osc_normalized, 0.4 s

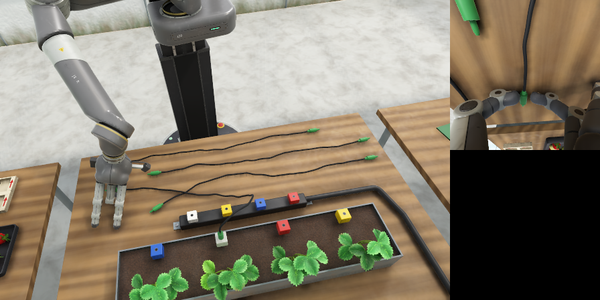R 505 -369 825, -3 -31 -95, 97 -25 5, 18, tips 0 -21 157, 30 125 157, 0 20 160, -30 124 157. Base. Camera 1091 -137 1621, -61 15 -78, 30 95 -5

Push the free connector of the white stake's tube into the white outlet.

[0.000, -0.001, -0.003, 0.000, 0.000, 0.000, 0.88, 0.000, 0.024, 0.002, 0.000, 0.000, 0.000, 0.000, -0.029, -0.003, 0.000, 0.000, 0.000, 0.000, 0.000, 0.000]
